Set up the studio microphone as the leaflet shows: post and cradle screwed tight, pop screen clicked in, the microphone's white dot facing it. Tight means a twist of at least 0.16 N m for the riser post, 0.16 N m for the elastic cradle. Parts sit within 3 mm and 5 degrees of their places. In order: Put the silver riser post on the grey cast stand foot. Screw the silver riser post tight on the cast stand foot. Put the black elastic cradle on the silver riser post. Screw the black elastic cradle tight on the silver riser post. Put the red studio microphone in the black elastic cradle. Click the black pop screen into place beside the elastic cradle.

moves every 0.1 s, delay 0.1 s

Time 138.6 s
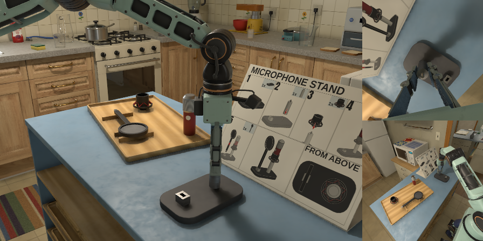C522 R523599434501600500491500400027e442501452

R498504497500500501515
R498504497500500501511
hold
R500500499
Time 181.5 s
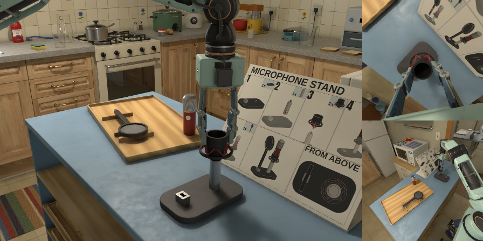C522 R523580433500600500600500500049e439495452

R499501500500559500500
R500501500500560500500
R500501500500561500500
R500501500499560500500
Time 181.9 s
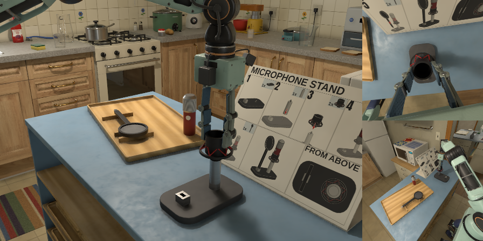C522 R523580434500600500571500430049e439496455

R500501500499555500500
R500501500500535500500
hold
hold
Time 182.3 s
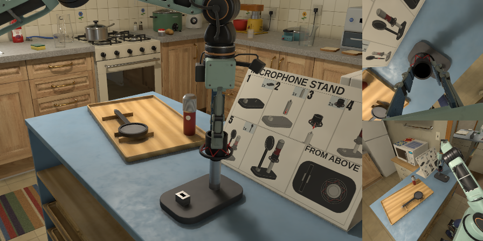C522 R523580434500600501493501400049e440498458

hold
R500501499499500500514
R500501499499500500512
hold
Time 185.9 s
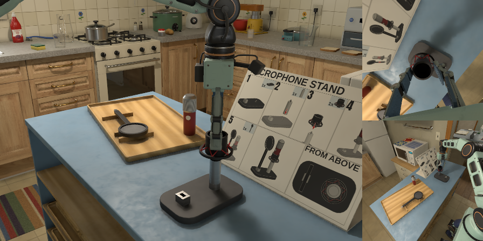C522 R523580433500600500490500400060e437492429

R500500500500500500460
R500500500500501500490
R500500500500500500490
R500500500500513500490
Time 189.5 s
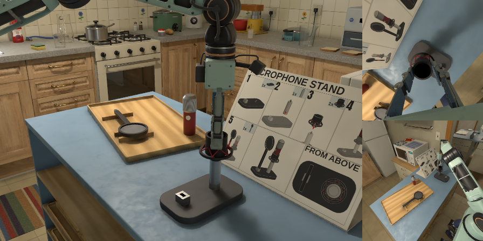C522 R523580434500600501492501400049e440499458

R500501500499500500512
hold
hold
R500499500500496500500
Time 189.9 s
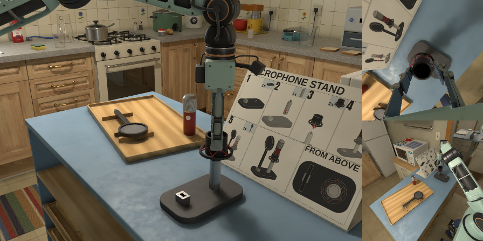C522 R523580434500600500492500400061e440499458

R500499500500475500500e500499499
R500500500500453500500
R500500500500442500500
R500500500501441500500
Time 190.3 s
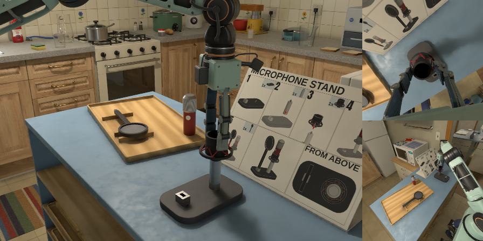C522 R523580434500600500538500408061e440498458

R500499500501440500500
R500500500500440500500
R500500500500441500500
R500500500500441500500
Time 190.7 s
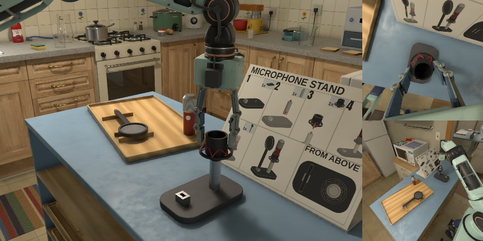C522 R523580434500600500596500473061e439495454

R500500500500440500500
R500500500500440500500
R500500500500441500500e499497493
R500500500500441500500
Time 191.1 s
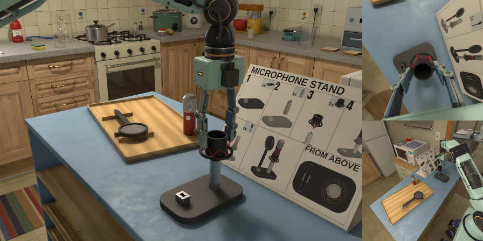C522 R523580434500600500582500558061e438493449

R500500500500440500500
R500500500500440500500
R500500500500441500500
R500500500500441500500
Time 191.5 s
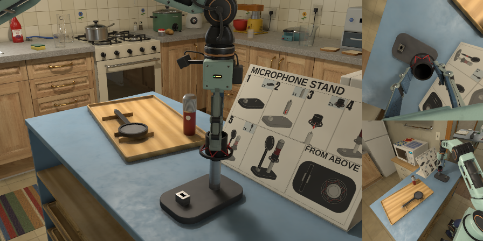C522 R523580434500600500505500600061e438492446

R500500500500441500500
R500500500500440500500
R500500500500440500500
R500500500500441500500
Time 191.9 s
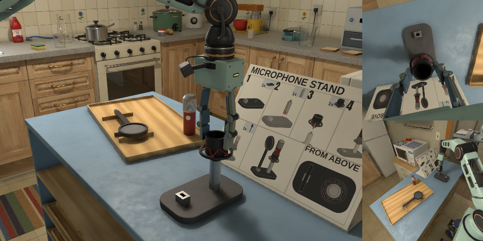C522 R523580433500600500425500566061e437491441

R500500500500441500500
R500500500500441500500
R500500501500441500500
R500500500500440500500
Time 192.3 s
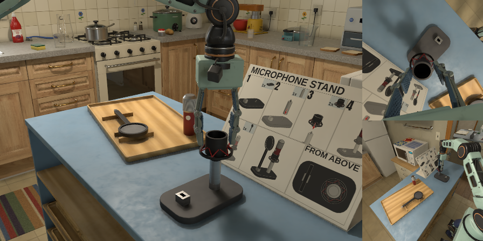C522 R523581433500600500401500484061e437491436

R500500500500440499500
R500500500500440499500
R500499500500441500500
R500500500500444500460e501502494
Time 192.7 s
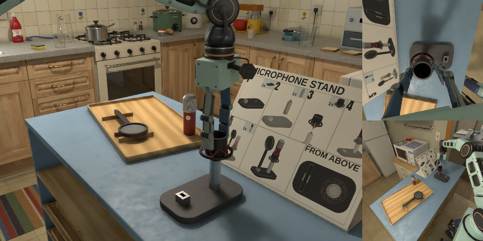C522 R523580433500600500452500412061e437491431

R501500500500465500460
R500500501500487500460
R500500500500499500460
R500501500500501500490
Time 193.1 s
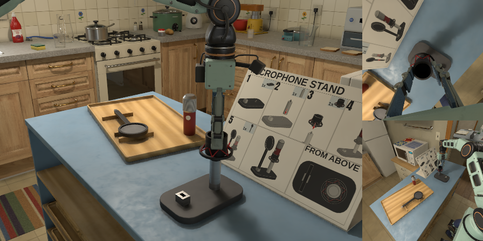C522 R523580433500600500492500400050e437492430

R500501500500500500490
R500501500500500500490
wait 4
R500501500500524500500
R500501500500548500500
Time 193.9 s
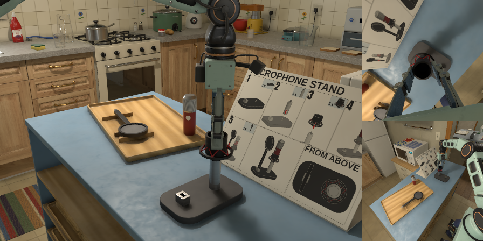C522 R523580433500600500492500400049e437492430

R500501500500557500500
R500501500500558500500
R500501500500558500500
R500501500500558500500
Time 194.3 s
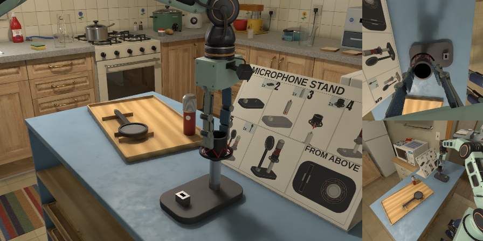C522 R523580433500600500424500435049e437491434

R500501500500557500500
R500501500500557500500
R500501500500557500500
R499501500501557500500
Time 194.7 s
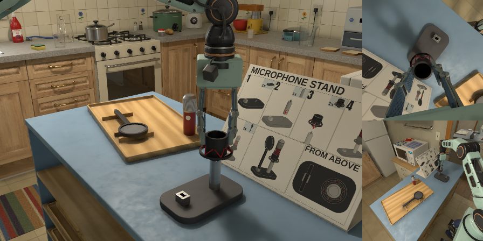C522 R523580433500600500400500506049e437491438

R499501500501558500500
R499501500500558501500
R499501500500558501500
R499501500500558501500
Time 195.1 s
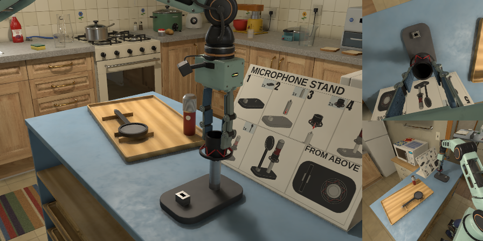C522 R523580433500600500448500585049e438491442

R499501500500557501500
R499501500500557500500
R499501500500557500500
R499501500501557500500
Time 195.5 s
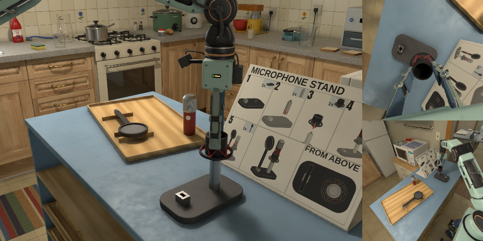C522 R523580434500600500532500595049e438492447

R499501500501557500500
R499501500500558500500
R499501500500558500500
R499501500500557500500
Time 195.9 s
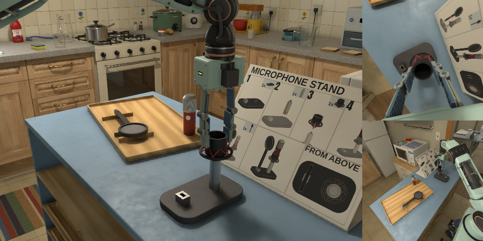C522 R523580434500600500593500537049e439494451

R499501500500558500500
R499501500500557500500
R499501500500557500500
R499501500500558500500
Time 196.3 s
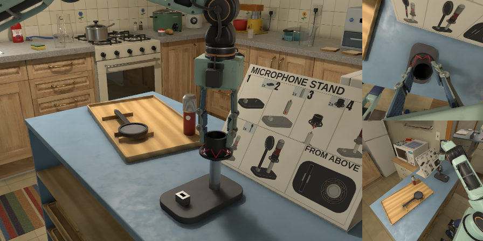C522 R523580434500600500589500454049e439496454

R499501500500557500500
R499501500500556500500
R499501500500551500500
R499501499500542500500
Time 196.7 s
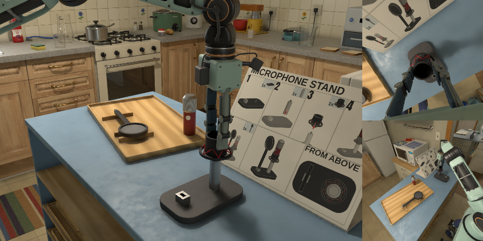C522 R523580434500600500533500406049e440498457

R499501499500530500500e501506507
R499501499499519500500e503510511
R499502497499516501490e505521517
R501501498500514500490e507530521
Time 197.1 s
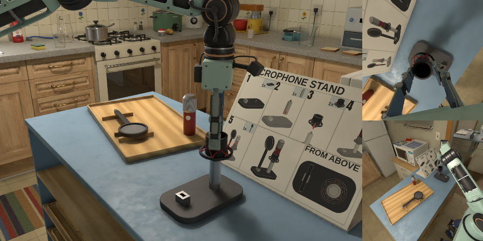C522 R523580434500600500478500402051e440500461

R501500498499508500490
hold
hold
hold
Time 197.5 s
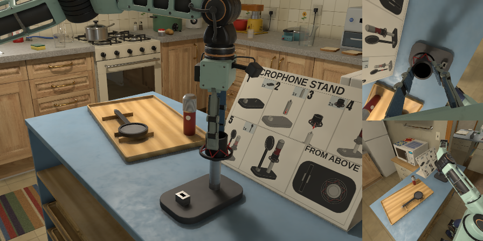C522 R523580434500600501468501405051e442508466

hold
R500500498499501500517
hold
hold
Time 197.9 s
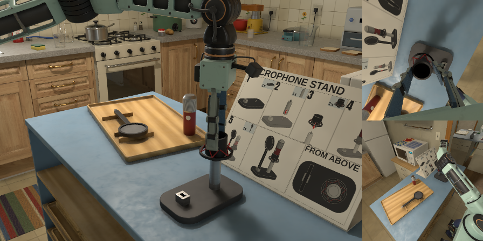C522 R523580434500600500467500406062e442508466

hold
hold
hold
R500489500500495500500e500499499
R500478502500487500500
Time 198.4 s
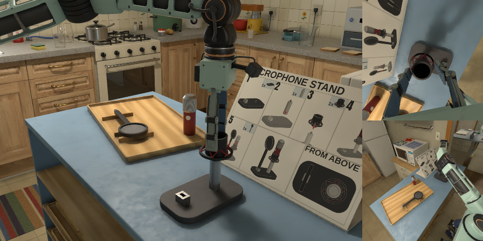C522 R523580434500600500467500406068e442508466

R499475513500470500500
R496479525500455500504
R495488533500449500500
R495495535500447501500e490491517
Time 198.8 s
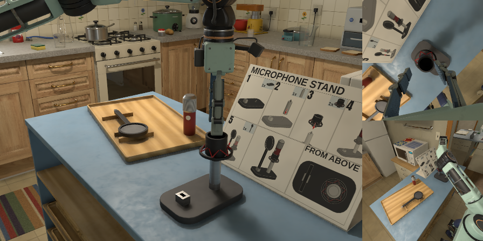C522 R522571439500600500508500400069e439503468

R495499534500447501500e492495516
R495500532500447501500e491493514
R495500531500447500500e491492513
R496500529500447500500
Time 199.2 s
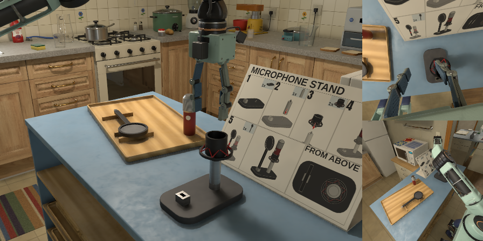C522 R520570454500600500577500437072e435499475

R496501529500447501500
R496501528500448501500
R496500529501447500500
R495500528501447500500e493495508
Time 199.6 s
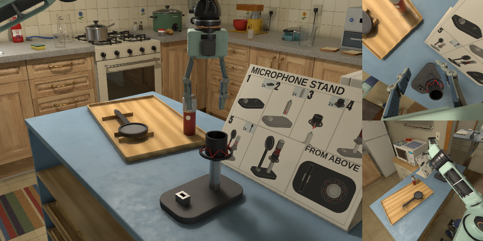C522 R518570466500600499599500511072e432496479

R495501527500446500500
R496502528500447500500
R496501528500447500500
R496501528500447500500
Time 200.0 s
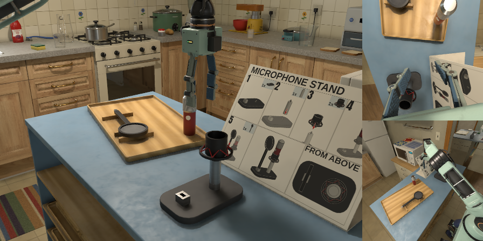C522 R516570478500600500561500579072e429493482

R496501529500447501500
R495502530500447501500e498501505
R495502530500447500500e497501507
R495503531501447500500e498502506
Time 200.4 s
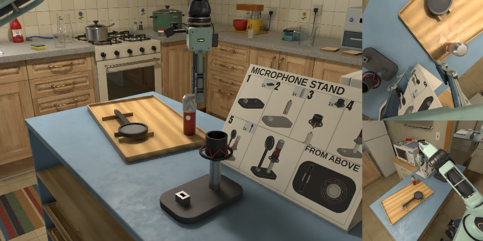C522 R514571491500600500485500599072e427492483

R495502532501447500500
R495504534500448500500
R495505538500447500500
R495506538500451500500
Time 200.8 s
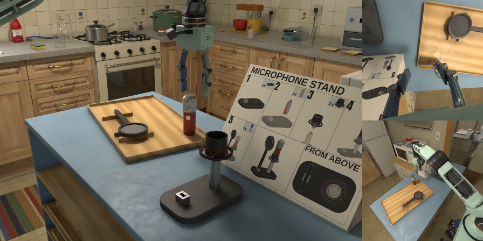C522 R512572505500600500418500558072e427494486

R495507532500462500500
R496507523500477500500
R498505513501489500500
hold
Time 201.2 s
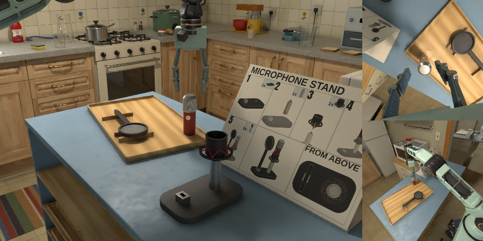C522 R509575519500600499400500505072e428498488

hold
hold
R500511502
R500523504
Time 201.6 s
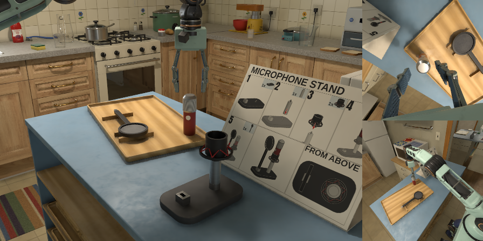C522 R509576520500600500400500502072e428499488

R499530504
R499529502
R500521501
R500514500
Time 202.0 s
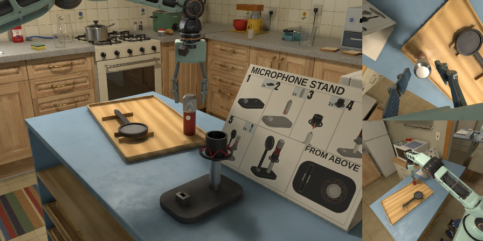C522 R509587521500600500400500502072e428502490

R500508499
hold
hold
R500499500500500500460
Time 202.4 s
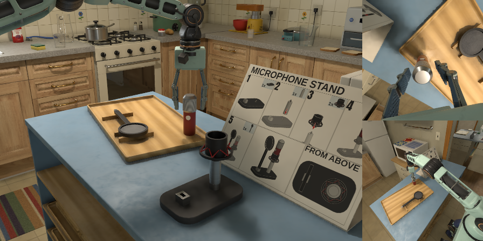C522 R509591521500600500400500502072e429504490

R500500500500500500460
R500500500500500500460
R500500500500500500460
R500500500500500500460
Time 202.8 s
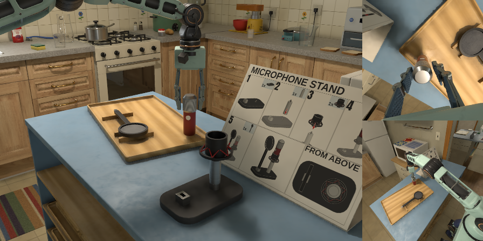C522 R509591521500600500400500502049e429504490

R500500500500500500490
R500500500500500500490
R500500500500500500490
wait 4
R500493500
R501485500
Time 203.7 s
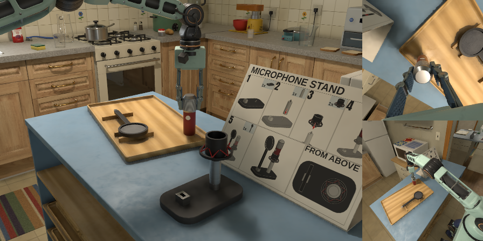C522 R509591521500600500400500502045e429504490

R501474499e497493500
R500469497
R500474497
R501481497
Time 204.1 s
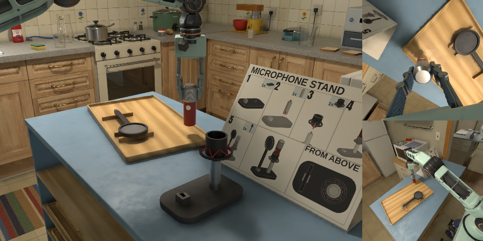C522 R509580520500600500400500502045e428501490

R501491498
hold
hold
hold
R501490492500501500500
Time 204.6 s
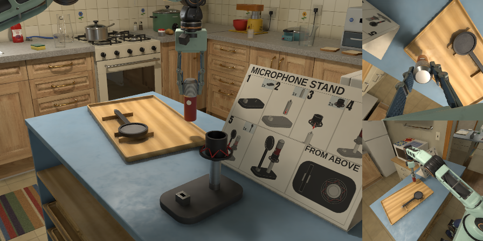C522 R510577520500600500400500502045e428499489

R502481481500504500500
R505474465500507500500
R507472453500510500500
R508472445500512500500
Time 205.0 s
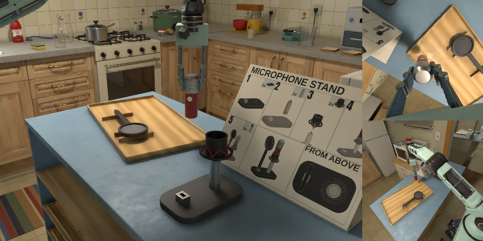C522 R511571512500600500400500507045e427495486

R508473441500514500500
R508475439499515500500
R509477438499516500500
R509480439500516500500e507496477
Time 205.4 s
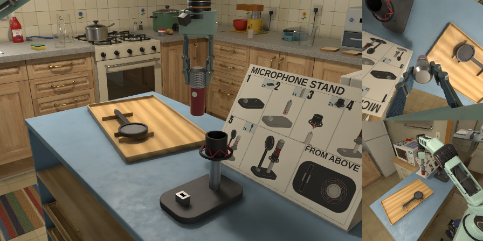C522 R514559486500600500404500528045e428486475

R510481437500516500500
R509483438499514500500
R509485438499514500500
R509488440500512500500
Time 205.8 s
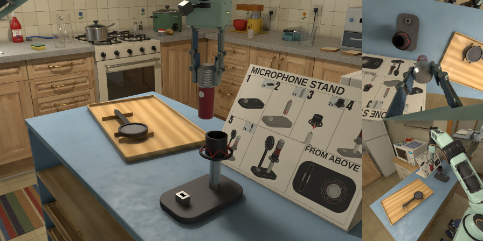C522 R519551459500600500413500549045e431485463

R508492445500509500500
R506498458500506500500
R504502473
R502502488499501499500
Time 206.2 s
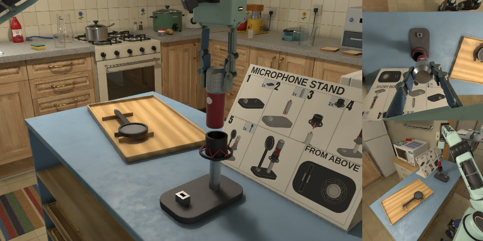C522 R522548436500600501421499561045e436490449

hold
hold
hold
R499504501
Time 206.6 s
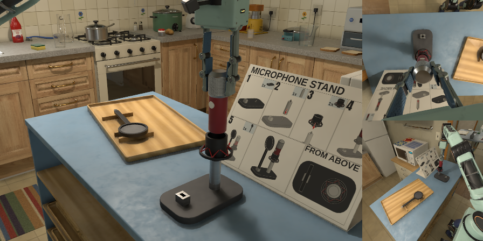C522 R523549433500600500422500562045e437490448

R499508503
R499510503
R499510501
R500512500
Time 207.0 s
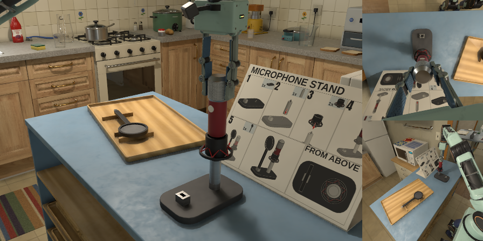C522 R522552434500600500422500562045e436490450

R500515500
R499517500
R499515500
R499512500
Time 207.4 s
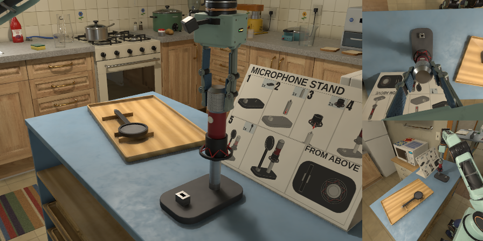C522 R523559434500600500422500562045e436490451

R499508500
R499503500
R500503500500500501500
hold
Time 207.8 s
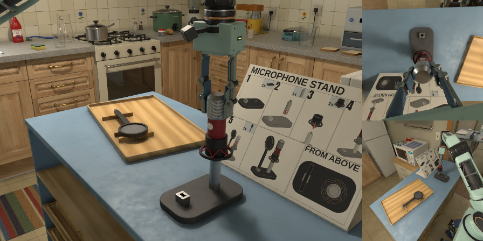C522 R522562434501600500422501562045e436490452

hold
R499504500500500500517
hold
hold
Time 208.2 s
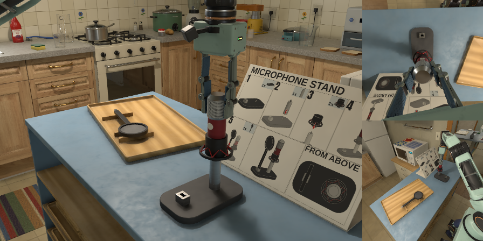C522 R522563434501600500422500562048e437490452

hold
hold
R500500500
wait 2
R500488500
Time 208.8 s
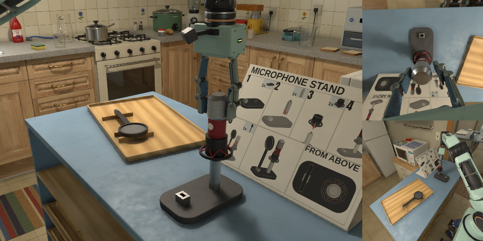C522 R522563434500600500422500562062e436490452

R499474500501501501500
R492461501502507501500
R482459504504514502482e489483501
R467473520505519504500
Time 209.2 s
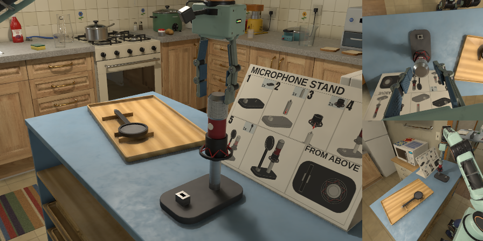C522 R520551434499600502426498568062e435488450

R455495536506522505500
R453510547506525506500
R456515550506527508500
R461520552507528510500
